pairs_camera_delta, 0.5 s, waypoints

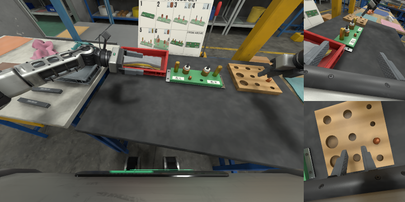R 527 -123 468, 8 13 99, 98 15 -10, 30. L -51 -166 445, 98 6 21, 7 82 -57, 110. Base. Head 0 55. Camera 1206, 0 -57 -82

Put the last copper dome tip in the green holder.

R: position x=+61 y=+5 z=+8 rotation rx=-0.1 ry=+0.0 rz=-0.1 | base forward=+0 left=+0 turn_left=+0.0
